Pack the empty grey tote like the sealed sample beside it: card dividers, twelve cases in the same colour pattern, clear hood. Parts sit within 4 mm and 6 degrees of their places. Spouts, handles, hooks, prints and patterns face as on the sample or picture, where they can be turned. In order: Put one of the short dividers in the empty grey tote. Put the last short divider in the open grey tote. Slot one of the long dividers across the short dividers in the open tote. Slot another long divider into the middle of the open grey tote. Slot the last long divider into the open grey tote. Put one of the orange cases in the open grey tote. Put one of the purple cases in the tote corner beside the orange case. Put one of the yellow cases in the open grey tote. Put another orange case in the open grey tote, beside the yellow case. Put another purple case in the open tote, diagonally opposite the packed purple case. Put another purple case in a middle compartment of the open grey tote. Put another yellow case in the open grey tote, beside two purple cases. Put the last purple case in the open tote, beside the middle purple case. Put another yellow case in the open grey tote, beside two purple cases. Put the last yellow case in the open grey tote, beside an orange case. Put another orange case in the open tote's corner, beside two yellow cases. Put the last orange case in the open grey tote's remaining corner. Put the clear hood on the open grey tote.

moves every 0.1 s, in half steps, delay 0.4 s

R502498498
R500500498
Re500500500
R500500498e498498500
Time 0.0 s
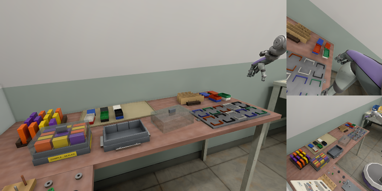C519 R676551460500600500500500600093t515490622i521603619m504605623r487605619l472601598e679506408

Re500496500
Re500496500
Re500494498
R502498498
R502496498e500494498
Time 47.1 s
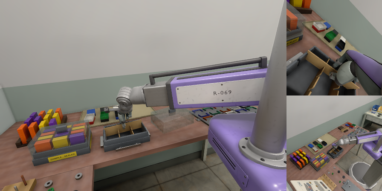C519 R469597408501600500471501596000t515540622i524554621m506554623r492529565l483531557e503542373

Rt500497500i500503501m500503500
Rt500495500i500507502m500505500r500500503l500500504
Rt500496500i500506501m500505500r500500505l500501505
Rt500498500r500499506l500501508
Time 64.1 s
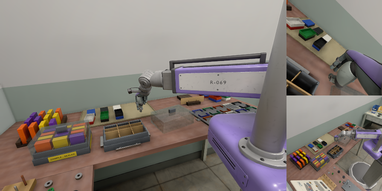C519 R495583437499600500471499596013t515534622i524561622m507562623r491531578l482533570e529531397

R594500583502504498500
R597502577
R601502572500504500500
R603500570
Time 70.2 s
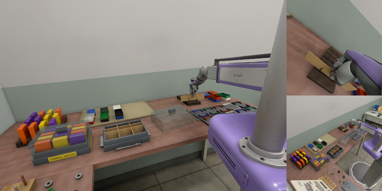C519 R594587503500600500480500598000t515539622i524554621m506553623r492528568l483530559e604534451

R386482446l500500503
R386486444500498500500
R387488442
R389488439500496502500r499500500
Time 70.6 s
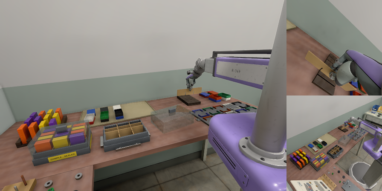C519 R580576496500600500480500598000t515539622i524554621m506554623r492529569l483531561e593525445

R390488435
R395488431
R396488428500498502500
R398488426500496502500
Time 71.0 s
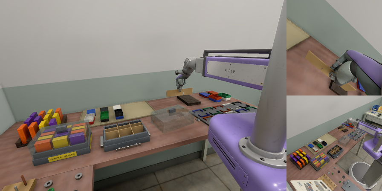C519 R556573484501600500478500598000t515539622i524554621m506554623r492530570l482531562e575523435

R400488426
R402488425
R403488419500498500500
R404492415500496500500
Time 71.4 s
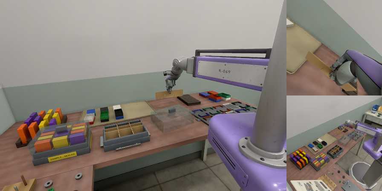C519 R538572472500600500477500597000t515539622i524554621m506554623r491530570l482531562e560522423

R409496412
R413500409498496502500
R418502405
R421506402
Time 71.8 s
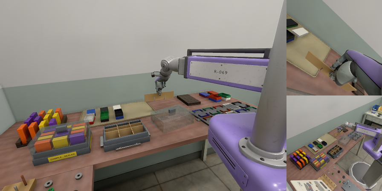C519 R519570457501600501475499597000t515539622i524554621m506554623r491530570l482531562e545520411

R423510398500498502500
R428514395
R434514394498496502500
R435514390
